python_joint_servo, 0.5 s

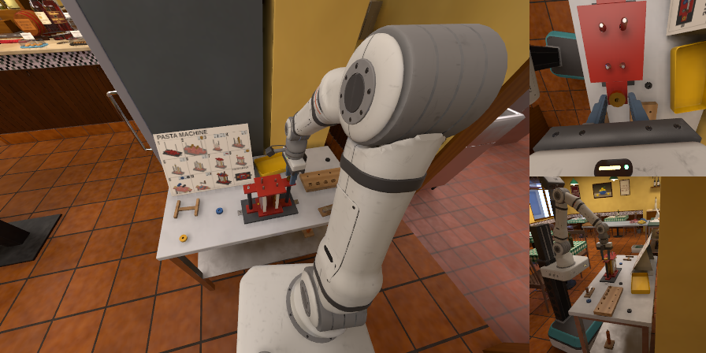R joints -4 11 123 0 46 82, 461 26 194, 0 0 -100, 98 21 0, 38. Torso joints 532. Base. Camera 2 147 721, 66 -3 -75, -4 -100 0
arm.servo_j([-0.064, 0.187, 2.155, 0.000, 0.805, 1.427])
arm.gripper.move(0.038)
torso.move(0.532)
base.move(0.000, 0.000, 0.000)

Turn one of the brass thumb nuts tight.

arm.servo_j([-0.066, 0.186, 2.157, -0.005, 0.799, 0.337])
